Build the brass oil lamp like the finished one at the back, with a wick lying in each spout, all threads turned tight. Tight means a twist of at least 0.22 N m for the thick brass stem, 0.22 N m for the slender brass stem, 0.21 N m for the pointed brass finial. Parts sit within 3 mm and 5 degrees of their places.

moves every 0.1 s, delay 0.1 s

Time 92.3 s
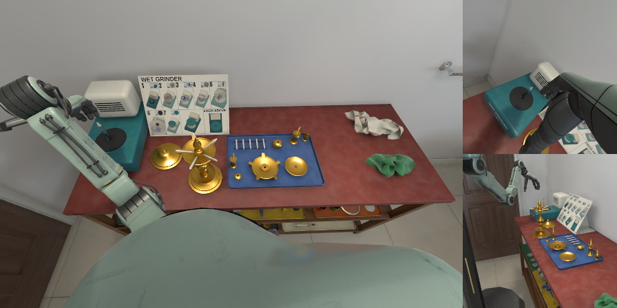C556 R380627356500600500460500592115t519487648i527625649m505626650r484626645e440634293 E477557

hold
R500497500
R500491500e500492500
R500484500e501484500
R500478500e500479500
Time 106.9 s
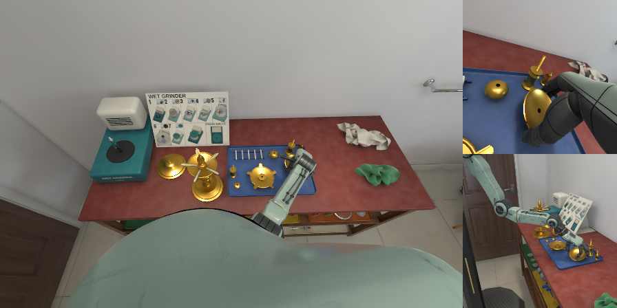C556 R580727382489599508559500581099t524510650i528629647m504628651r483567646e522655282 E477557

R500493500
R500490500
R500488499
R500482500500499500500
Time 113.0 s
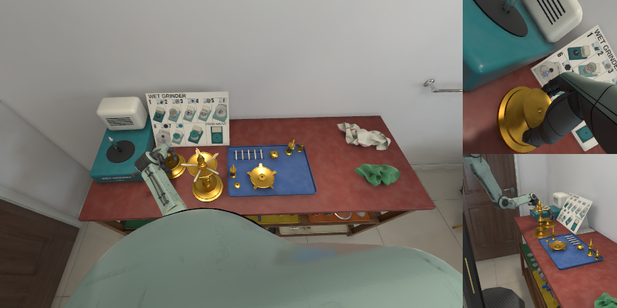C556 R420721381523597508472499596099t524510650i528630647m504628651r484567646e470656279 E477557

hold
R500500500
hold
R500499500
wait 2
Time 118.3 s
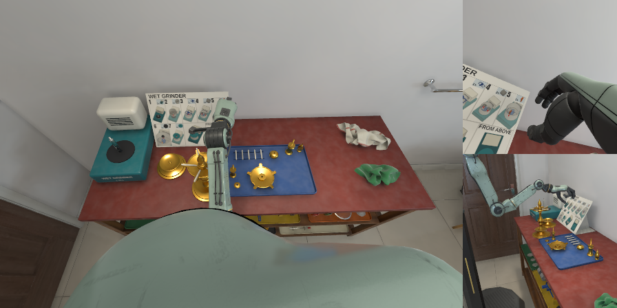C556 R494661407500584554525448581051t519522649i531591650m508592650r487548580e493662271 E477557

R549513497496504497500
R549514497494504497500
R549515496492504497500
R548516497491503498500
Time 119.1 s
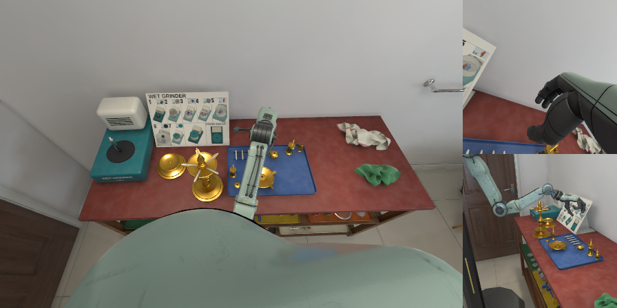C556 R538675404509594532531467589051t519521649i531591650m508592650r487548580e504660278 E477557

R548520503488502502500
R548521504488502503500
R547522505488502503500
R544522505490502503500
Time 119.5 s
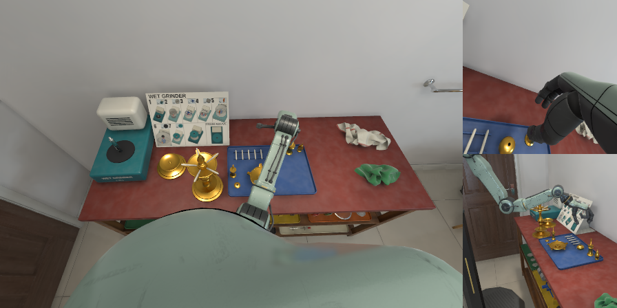C556 R560685405505599513534486593051t519521649i531591650m508592650r487548580e515653290 E477557

R540521505492501503500
R533519504495501502500
R526517503497501501500
R518514503498501500500
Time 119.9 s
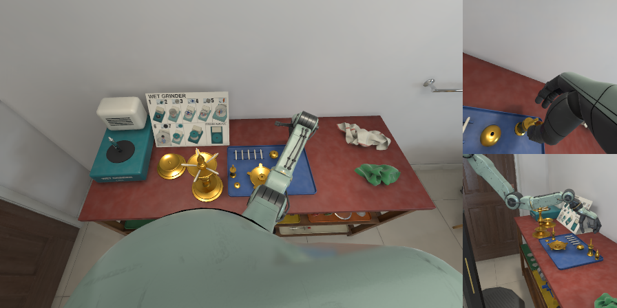C556 R576695406500600501536499593051t519521649i531591650m508592650r487548580e526644300 E477557

R512510502499501500500
R506506501
hold
hold
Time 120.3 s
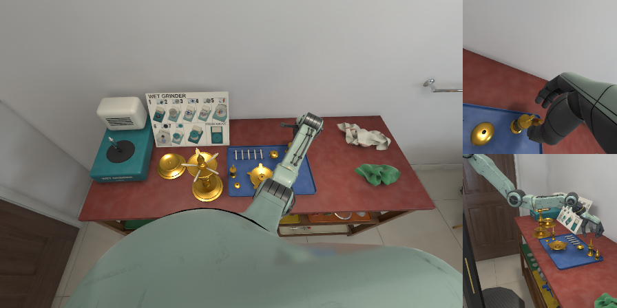C556 R581699407500600500537501593051t519521649i531591650m508592650r487548580e530640303 E477557

hold
R499509501
R499518501
R500525501
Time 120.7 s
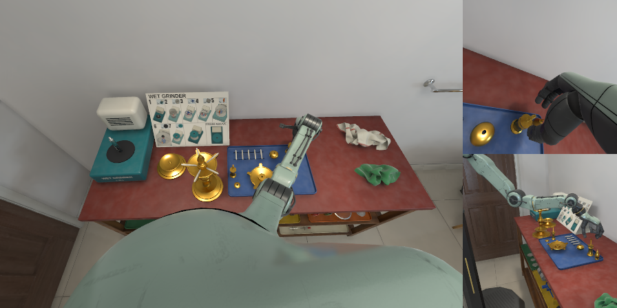C556 R581701407500600500537500593051t519521649i531591650m508592650r487548580e530640303 E477557

R500527501
R500526500
R500522500
R500517500
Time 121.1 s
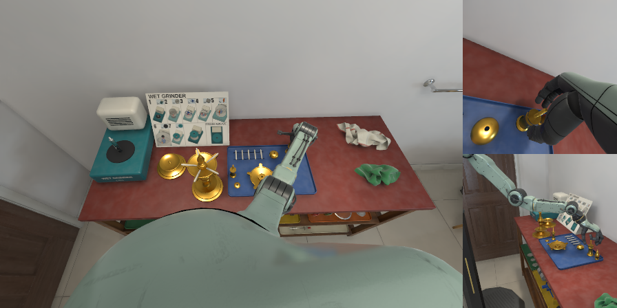C556 R581714407500600500537500593051t519521649i531591650m508592650r487548580e531638305 E477557

R499512499
R500506499
R500501500
hold
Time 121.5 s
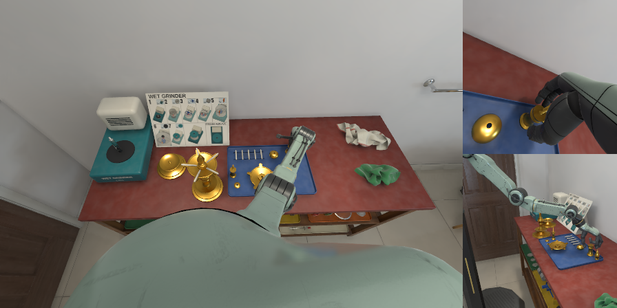C556 R581717407500600500537500593051t519521649i531591650m508592650r487548580e532637306 E477557

hold
Rt500502500i500499500m500498500
Rt500505500i500495500m500495500
Rm500495500
Rt500505500i500495500m500495500
Rt500504500i500495500m500495500
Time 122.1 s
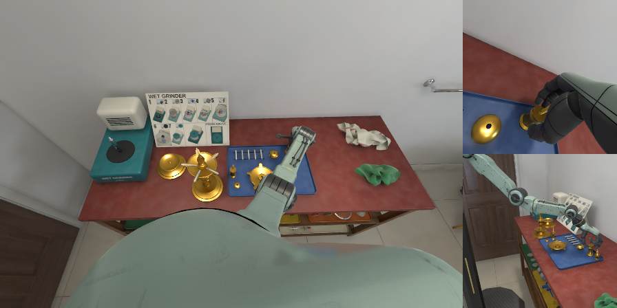C556 R581717407500600500537500593044t519525649i531588650m508588650r487548580e531637306 E477557

Rt500504500i500495500m500495500
Rt500504500i500495500m500495500
Rt500504500i500495500m500495500
Rt500504500i500495500m500495500
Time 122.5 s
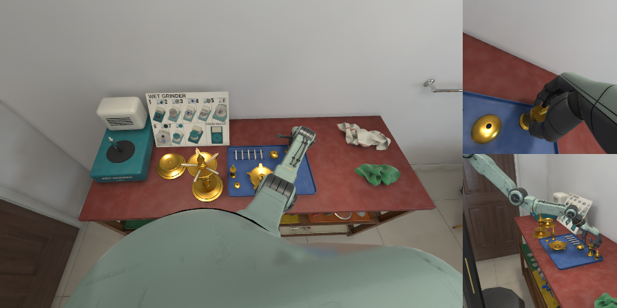C556 R581717407500600500537500593033t520530649i531581650m508581650r487548580e531637306 E477557

Rt500505500i500495500m500499500
Rt500501500i500499500
Rt500504499i500499500m500497499r500500499
Rt501508498i499497499m500494498r500500496
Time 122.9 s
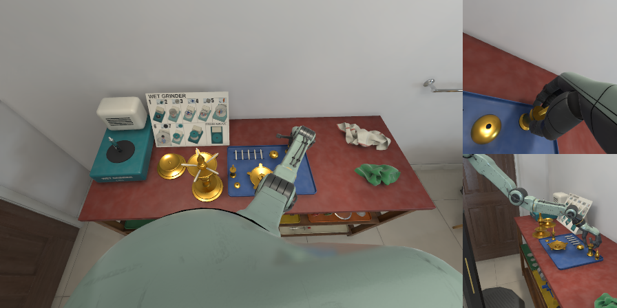C556 R581717407500600500537500593028t519532649i531578650m508580650r487548580e531637306 E477557

hold
Rt501508498i499495499m500494498r500500496
R500497500t500508498r500500497
R500493500r500500497
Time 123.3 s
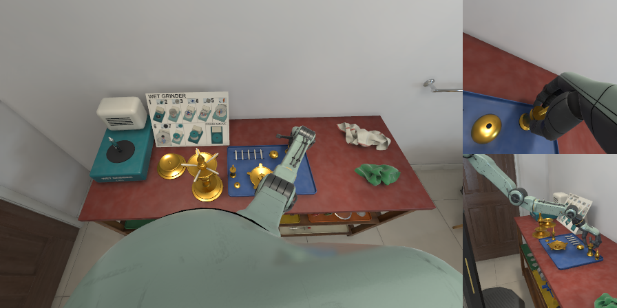C556 R581717407500600500537500593026t520533649i530578650m508578650r487548576e531637306 E477557

R500488501t500509498r500500497
R499484500t501511498i500495499r500501497
R497478499t501512497m500494498r500501497
R494474499500499500500i499495498r500501497
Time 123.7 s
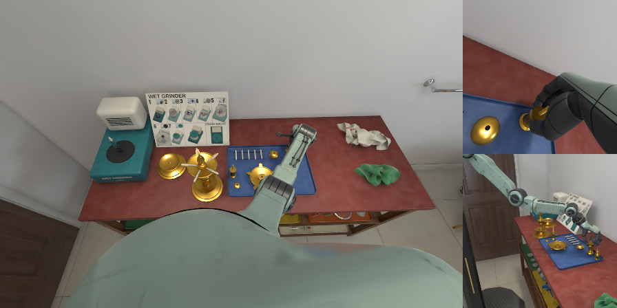C556 R581713407500600500537500593026t520533649i531577650m508578650r487549572e531639304 E477557

R485471499r500501497
R475471498m499493498
R464471498
R455471498500499500500r499502499
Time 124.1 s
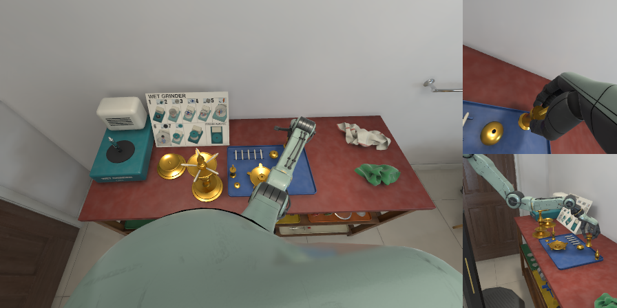C556 R574701406500600500536500593025t520534648i530577650m508578650r487550569e526643301 E477557

R451474497500498500500
R450477497
R449479498499498501500
R448480499499497501500
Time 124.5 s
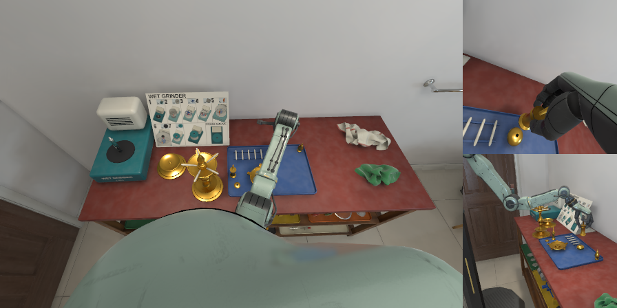C556 R554690405501600501535499594025t520533648i530577650m508578650r486552568e516650296 E477557

R447482500499496500500
R447484500500495500500
R446485500500495501500
R447486501499494501500
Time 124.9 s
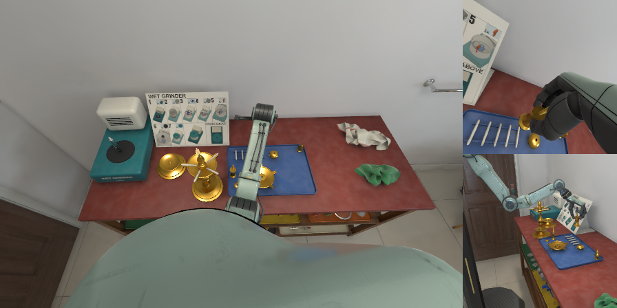C556 R530682405501600501529499596025t520533648i530577650m508578650r486552568e507652295 E477557

R447487502499493501500
R446489501500493500500
R446491500500492500500
R445493499500490501500
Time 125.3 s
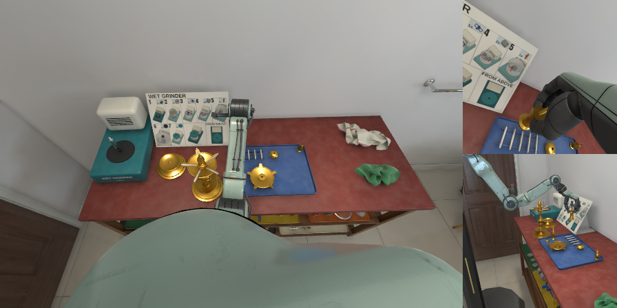C556 R507677405501600500520499598025t520533648i530577650m508578650r486552568e499653295 E477557

R446494498500489501500
R446497496500489501500
R446500494500488501500
R447503492500487500500
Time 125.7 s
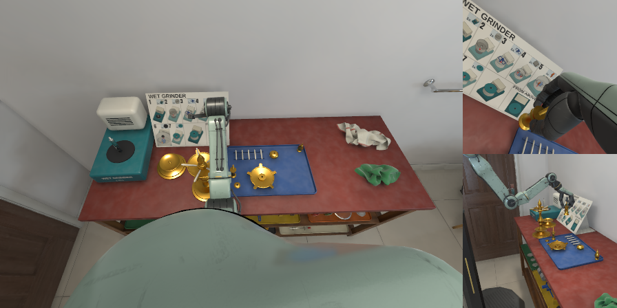C556 R479676404500600500502500600025t520533648i530577650m508578650r486552568e490653295 E477557

R448506489500486500500
R448508486500486501500
R450511483500485501500
R451514482500484501500t500511498
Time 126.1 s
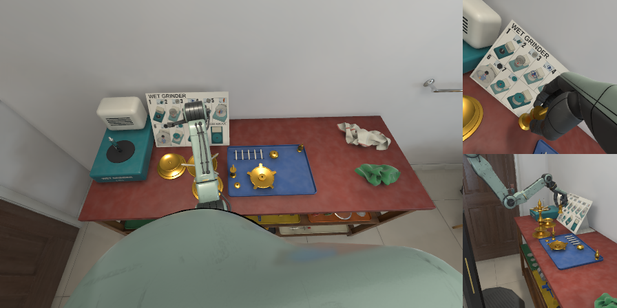C556 R456679399501600500481500598025t520534648i530577650m508578650r486552568e484654291 E477557

R453516481500484501500
R454518480500484501500
R458520480500484501500
R462519482500485501500
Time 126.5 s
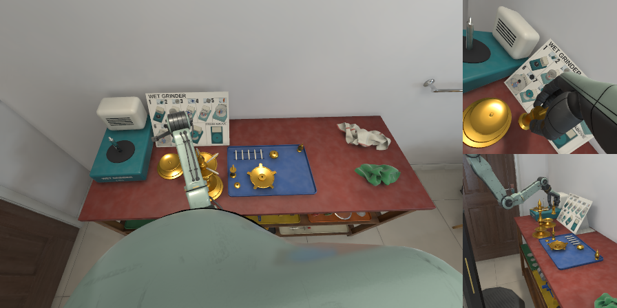C556 R437686391501600500460500592025t519533649i530577650m508578650r486552568e480655288 E477557

R469518486500487501500
R475517490500489500500
R482514494500492500500
R488510496500495501500
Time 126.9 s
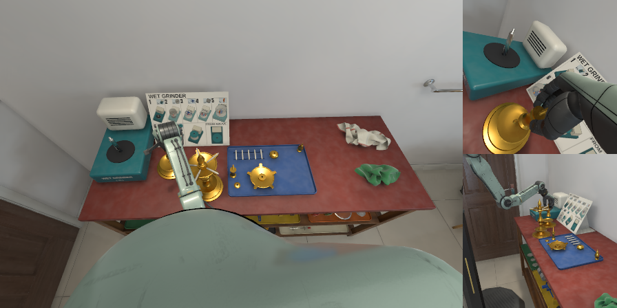C556 R422696385501600500441500580025t519533649i530577650m508578650r486552568e477655286 E477557

R495505498500497501500
hold
hold
hold
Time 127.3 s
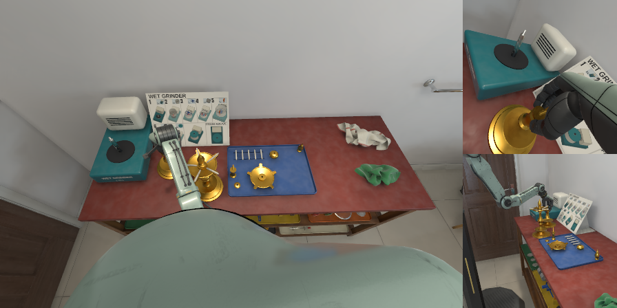C556 R419698384500600500437500578025t519533649i530577650m508578650r486552568e477655286 E477557

hold
R502504500
R503509500
R503509500
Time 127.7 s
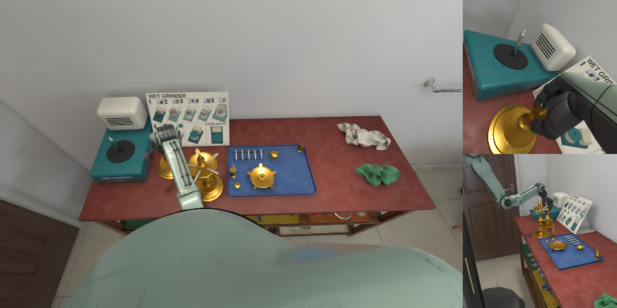C556 R420699384500600500438500578025t519533649i530577650m508578650r486552568e477655286 E477557

R501507500
R500508500
R500508499
R500504499
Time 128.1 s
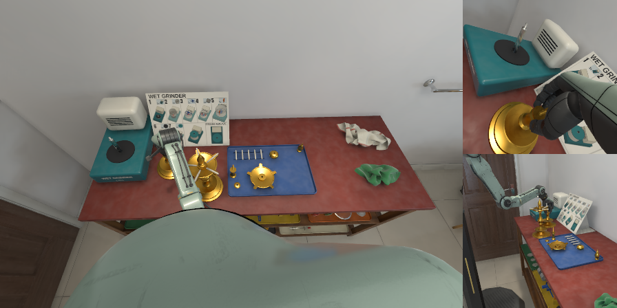C556 R420703384500600500438500578025t519533649i530577650m508578650r486552568e477656285 E477557

hold
hold
hold
hold
R501499500500509500500t499514496i499493498m500492497
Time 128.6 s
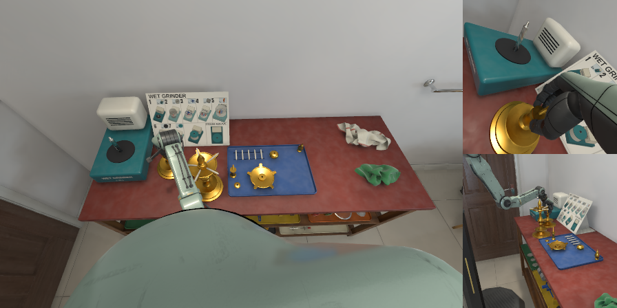C556 R420705384500600500438500578025t520534649i530578650m508578650r486552568e478656285 E477557

R501499500500518500500
R501499500500524500500t499515496
R501499500500528500500t500514496
R501499500500530500500
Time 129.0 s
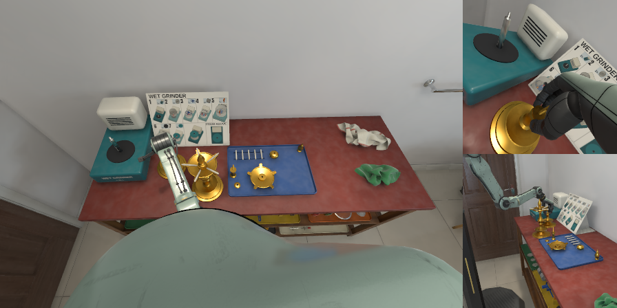C556 R420705384500600500468500595024t519534649i531578650m508578650r486552568e476657282 E477557

R502499500500530500500
R502499500500531500500
R502499500500532499500
R502499500500533499500
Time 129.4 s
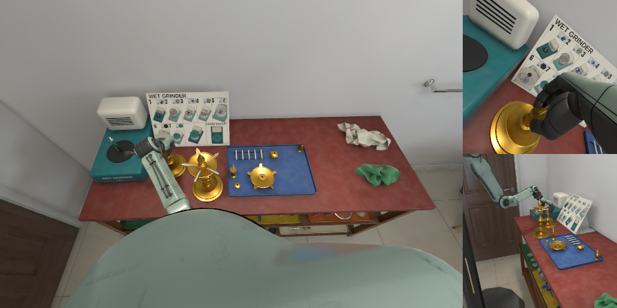C556 R420705384499600500509500600024t520534649i531577650m508578650r486552568e472656282 E477557

R502499499500533499500
R501498499500533500500
R501498499499533500500
R502498499499533500500
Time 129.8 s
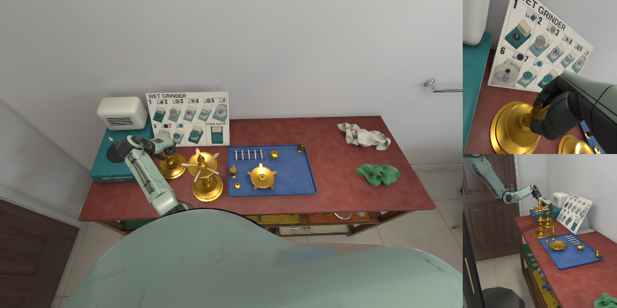C556 R420705384500600501556499583024t520534648i531577650m508577650r486552568e462650287 E477557

R502499499499532500500
R501498499499530499500
R501498498499527499500
R501499498499524500500
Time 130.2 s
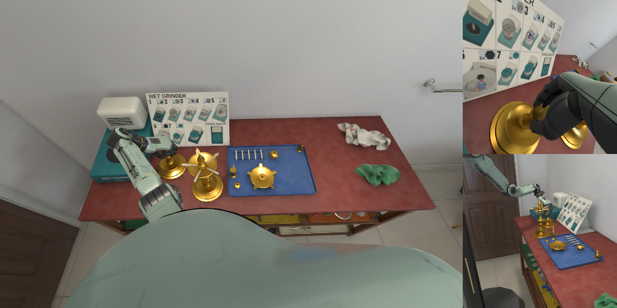C556 R420705384501600501590499544024t520534648i531577649m508577650r486552568e449635301 E477557

R501498498499515500500
hold
hold
R502498498500499501500t500513497i499494499m500494498
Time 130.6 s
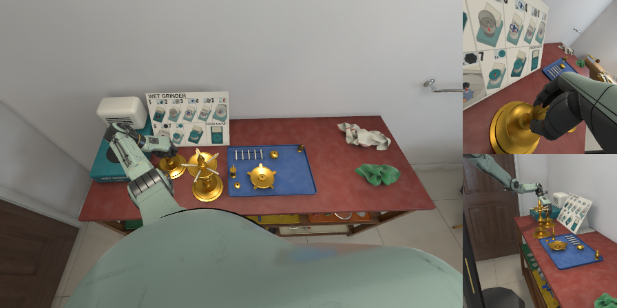C556 R420705384501600500595499531024t520534648i531577649m508577650r486552568e446629305 E477557

R501499498500497501500t500505499i500498500m500497499
R501499498499492500500t499500500i500501500m500501500
R501499498499486500500t500499500
R501500499500478500500m500501500
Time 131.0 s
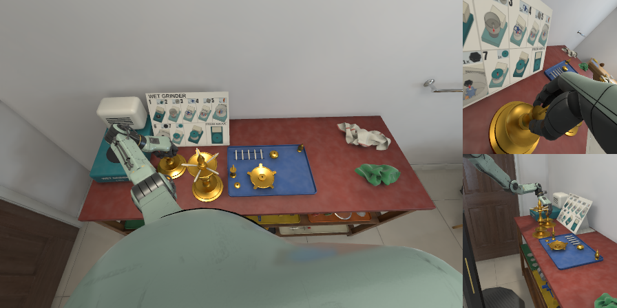C556 R420705384501600500592499539027t521532649i531578650m508578650r486552568e447632303 E477557

R500500499500472501500t499500500i500501500m500501500
R500500499500468501500t499499500i500502500m500503500
R500501500500465500500t499496500i500505500m500507500r500499502
R500501500500463500500t499496499i500505499r501497507
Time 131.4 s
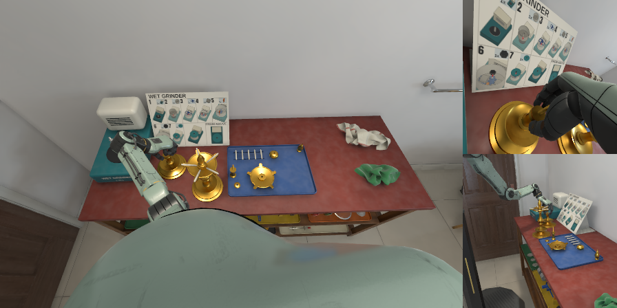C556 R420705384500600500567500574031t520530649i531581650m508580650r486552568e456645293 E477557

R500501500500463501500t499498500i500503500m500503500r501497508
R500501500500465501500r501498508
R500500500500467501500t500501500r500499505
R500500500500467501500r500500504
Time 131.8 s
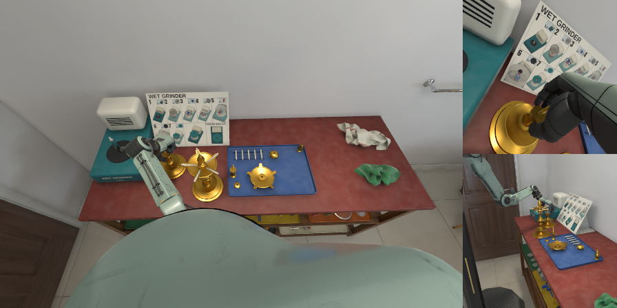C556 R420705384501600500519500598038t519527649i531584650m508585650r487549577e467654284 E477557

R500501500500468501500r500500502
R499501500500470501500
R499501500500470501500
R499500500500470501500
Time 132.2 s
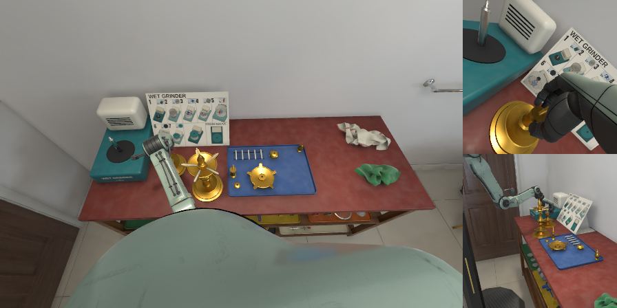C556 R420705384501600500472500596037t519528649i531584650m508584650r487549579e474657282 E477557

R500500500500473501500
R500500500500484501500
hold
hold
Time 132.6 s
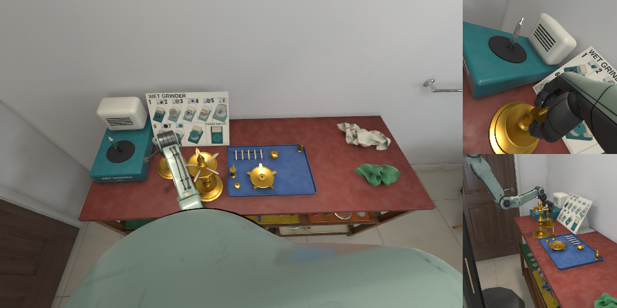C556 R420705384500600501443500582037t519528649i531584650m508584650r487549579e477656284 E477557

R500500500m500499500
Rt500504500i500496500m500495500
Rt500505500i500495500m500494500
Ri500495500m500494500
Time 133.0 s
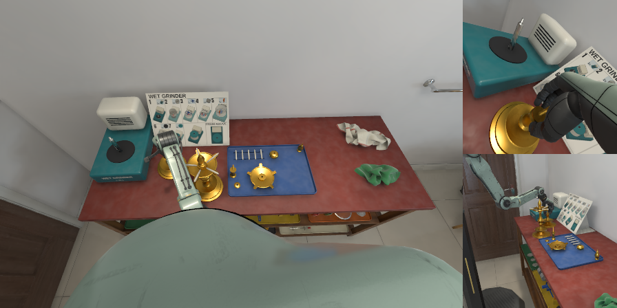C556 R420705384500600500443500582032t519530649i531581650m508581650r487549579e477656284 E477557

Rt500499500i500495500m500494500
Ri500495500m500497500
Ri500495500m500499499
Rt500505499i500499499m500497498
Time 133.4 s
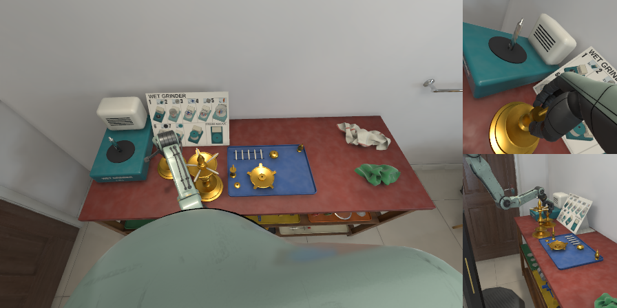C556 R420705384500600500443500582029t519529649i531577650m508578651r487549579e477656284 E477557

Rt501511498i499498499m500495498r500500498
Rt501513497i499497498m500494498r500500496
Ri499496499
R500500500500508500500i499495499m500493498r500500496
R500499500500520500500r500500497
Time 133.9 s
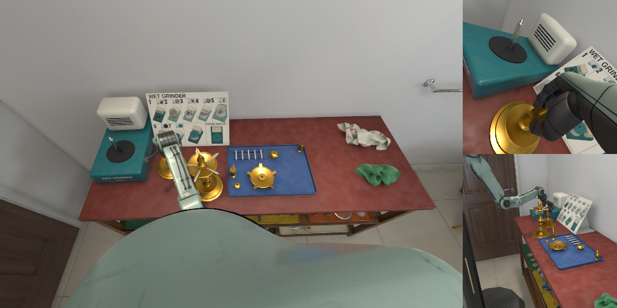C556 R420705384500600500443500582026t520532648i531577649m508577650r487549576e477656284 E477557

R500499500500527500500r500500497
R500500500500529500500t501511498r500501497
R501500500500530500500t501513497i499494498m499492497r500501497
R501500500499531500500t501515497m499491497r500501497
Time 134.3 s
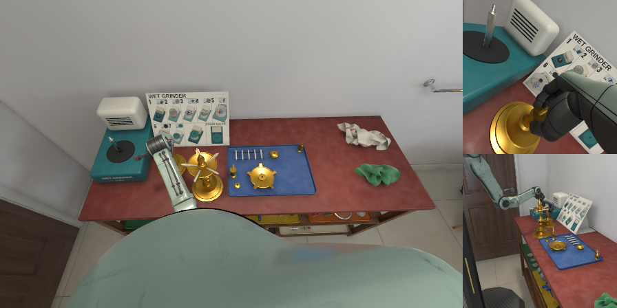C556 R420705384499600500477499597026t519532648i531577650m508577650r487549572e475657281 E477557

R501500500499531499500r500501497
R501500500500532499500
R501499500500533499500m500492497r499501498
R502499500499534500500
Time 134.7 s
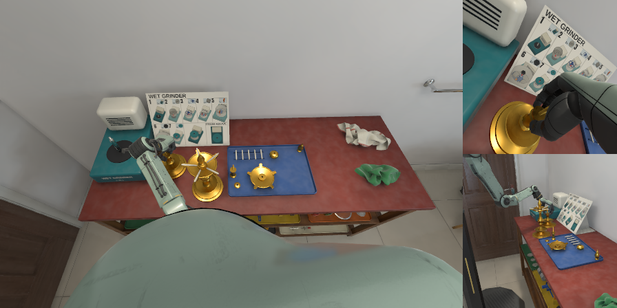C556 R420705384500600501531500595025t520532649i531576650m508576650r487550569e465653285 E477557

R502500500499535500500
R501500500500534500500
R502499500500534500500
R502499499499531500500
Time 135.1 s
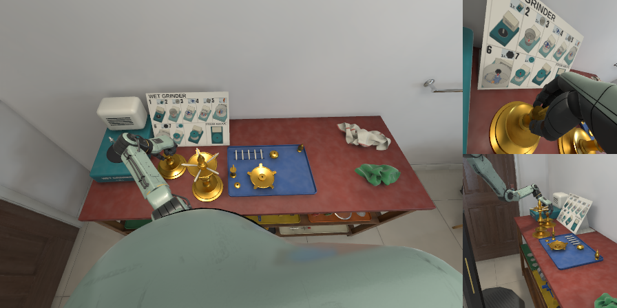C556 R421705384499600501570500572025t520532649i531576649m508576650r486551568e457646292 E477557

R501500500499527500500
R501499500499524500500
R502499499499515500500
R502499500500506500500
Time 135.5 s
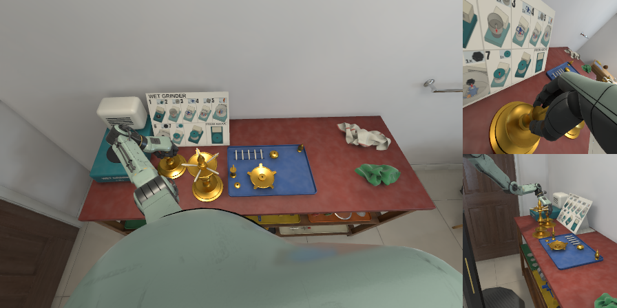C556 R421705384500600500594500533025t520532649i531576649m508576650r486551568e446630305 E477557

R502499499500501500500m500494498r500501500
hold
Rt500512497i499496499m500495499
R501499500500498501500t500505499i500498499m500498499
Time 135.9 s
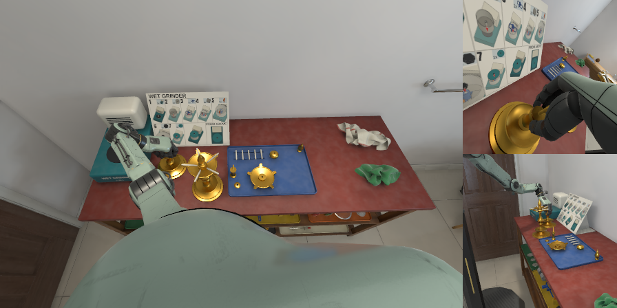C556 R421705384501600501595499531025t520532649i531576649m508575650r486552568e446630305 E477557

R501499500500496501500t499500500i500501500m500500499r500499500
R501500500500492500500t500499500m500501500
R501500500500487500500i500501500
R500500501500479501500t499500500i500501500m500502500
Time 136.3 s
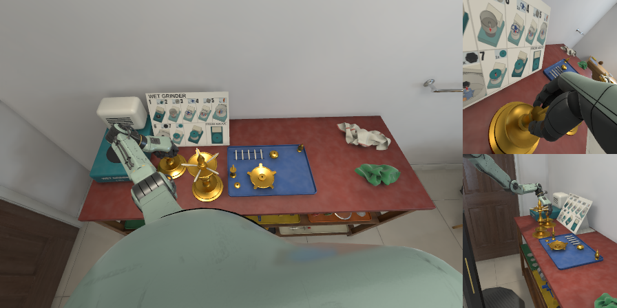C556 R421705384501600500593499536028t520529649i531577649m508576649r486551568e447632303 E477557

R499500501500471501500t499499500i500503500m500503500
R500500500500467500500t499497499i500505500m500507500r500499503
R500500500500464500500i500505500r500499506
R499500500500463501500t500499499i500504500m500505500r501497508
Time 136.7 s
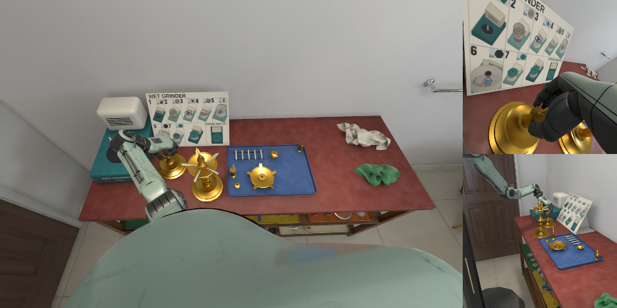C556 R421705384500600500572500569033t520527649i531580649m508579650r486551568e456644293 E477557

R499500500500464501500t500501500r501498508
R499500500501465501500t500502500r501499506
R499500500501466501500
R500500500500467501500
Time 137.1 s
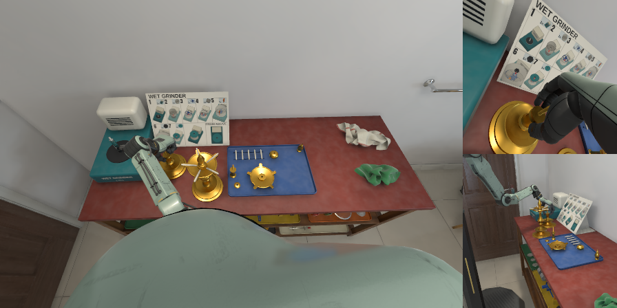C556 R421705384501600500526500597038t520527648i531584649m508584650r487548578e467654284 E477557

R500500500500468501500r500500501
R499500500500469501500
R499500500500470501500
R499499500500470501500
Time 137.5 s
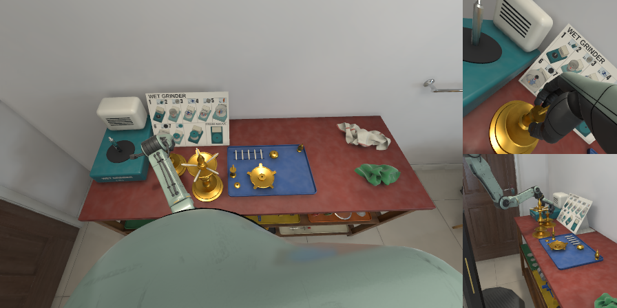C556 R421706384501600499477501597037t520528648i531584649m508584650r487548579e474656282 E477557

R500499500500473502500
R500499501500485502500
R500499501500495501500
hold
